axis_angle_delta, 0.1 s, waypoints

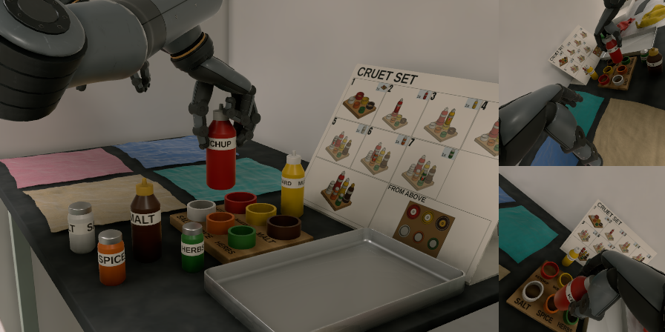R 545 -146 178, -1 0 -100, 100 -1 -1, 40, tips 16 13 124, 26 71 125, 6 70 125, -14 43 56. L 474 170 225, 2 0 -100, -82 58 -1, 96, tips 17 13 122, 29 -106 123, 6 -107 125, -18 -107 121. Base. Camera 107 -919 390, 51 81 -28, 85 -53 1

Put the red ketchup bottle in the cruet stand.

right position: 5.6 4.8 0.1; rotation: 0.34 -0.63 0.70 0.9; gripper: 2.6; thumb: 0.1 1.3 -0.1; index: 0.0 -0.6 -0.1; middle: 0.0 -0.5 -0.2; ring: 0.0 -0.1 0.0
left position: 0.0 0.0 0.1
base: 0.1 0.0 0.0
